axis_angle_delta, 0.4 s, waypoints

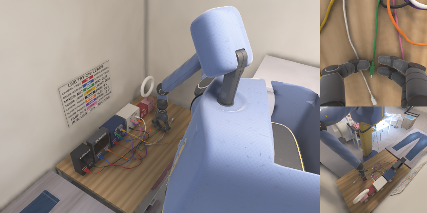R 398 -750 5, -1 -1 -100, 90 -44 -1, 19, tips 0 -21 157, 15 20 159, -15 21 159. Base. Camera 96 514 1234, 19 -76 -61, -96 -28 4

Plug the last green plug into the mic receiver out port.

position: 0.0 0.0 -0.7; rotation: -0.61 -0.79 0.10 0.2; gripper: 2.2; thumb: 0.0 -0.2 0.1; index: 0.0 0.2 0.1; middle: 0.0 0.1 0.2
